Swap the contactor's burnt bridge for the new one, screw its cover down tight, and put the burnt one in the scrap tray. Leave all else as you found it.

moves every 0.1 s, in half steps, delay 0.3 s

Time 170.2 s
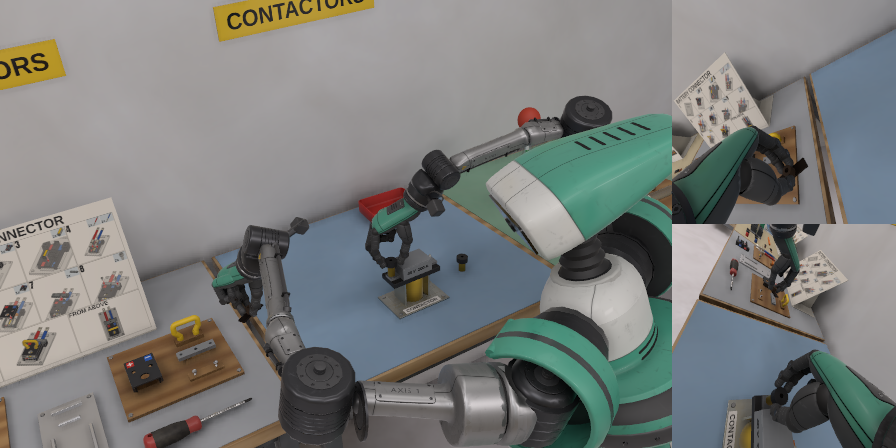C530 R509691538500600501400500500021t515528625i524563626m506565626r490540566l478539559e612637569 L437690504500600500577500436007t514465624i523442625m506443625r490457556l478458551e477651406

R500500500499508499500t501514496i499493498m500494498r500500497l500500497
R500500500499542499500t500514496r500500497
R500500500499578499500r500500497l500501498e470474487
R500500500500604500500m500493498r500500497l501501498 Lt502490497
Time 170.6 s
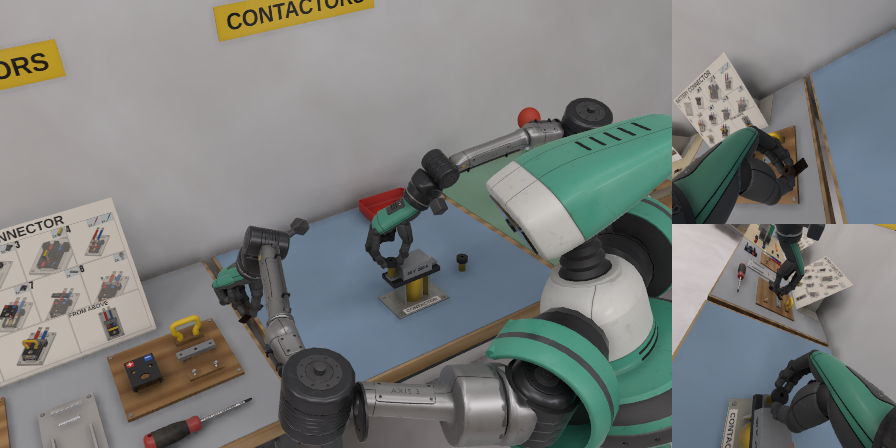C530 R510691538500600500400500498019t516530624i524563625m506564625r490540563l479539557e613639569 L437691504500600500577500436007t514465624i523442625m506443625r490457556l478458551e477651406

R500500500500614500500
R500500500501618501500t501513496r500501497l500501498
R500500500500618500500
R501500499500618500500e402464442
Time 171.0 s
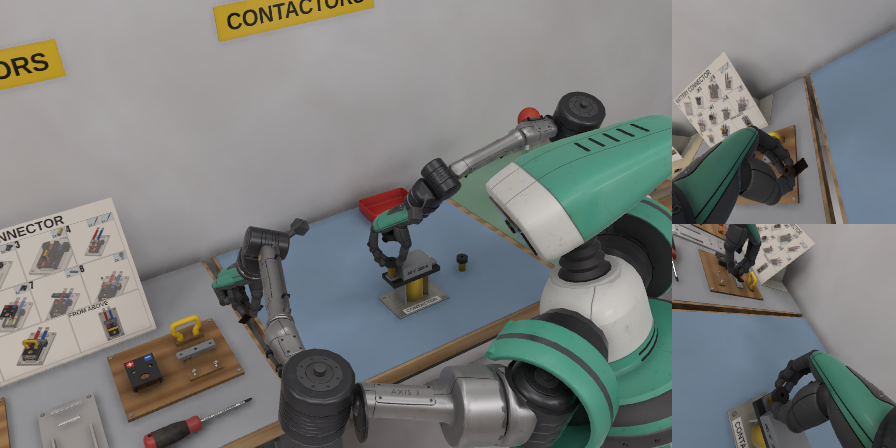C530 R509691538501600500413501549018t515530624i524563625m506565625r490540559l479540554e608634567 L437691504500600500577500436007t514465624i523442625m506444625r490457556l478458551e477652406

R501502499500616500500r499501499l500501499e406468435
R501502499500616500500e415478435
R501500499500616500500
R503502500499616499500r500501499
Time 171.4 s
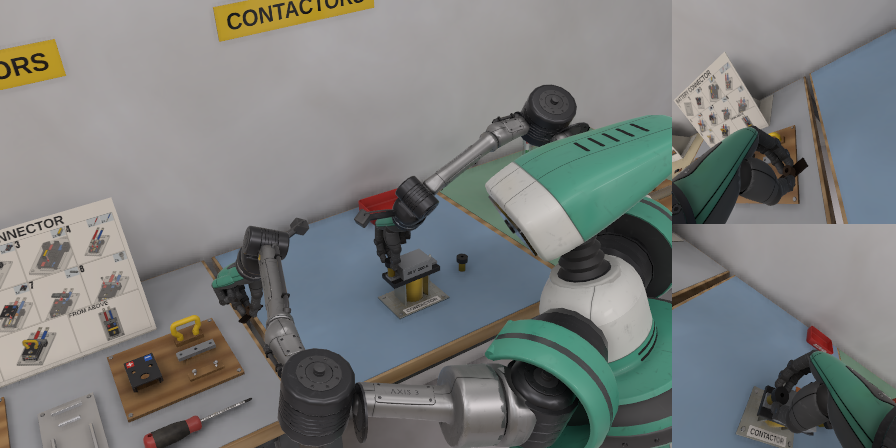C530 R509691538500600500466500594018t515530624i524563625m506565625r491541557l479541552e590626558 L437691504500600500577500436008t515465624i523442625m506444625r490457556l478458551e477652406

R504502499499616499500
R504502499499616501500e449524474
R503502497499616501500
R503502497499616501500e469524488
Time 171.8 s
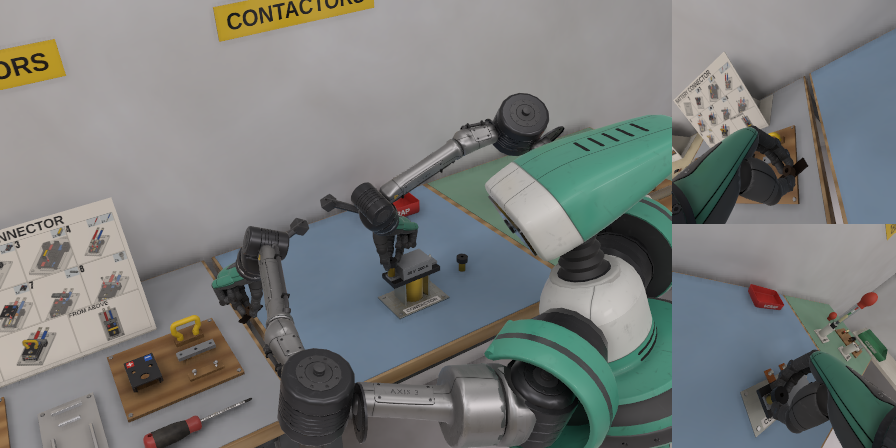C530 R509691538500600500553500585018t516530624i524563625m506564625r490542556l478542551e574624547 L437691504500600500577500436008t515465624i523442625m506444625r490457556l478458551e477652406

R504502499497618500500
R503500497497618500500
R504500499497616500500
R503500497499616501500t498515496m500497499r500501500e526506533
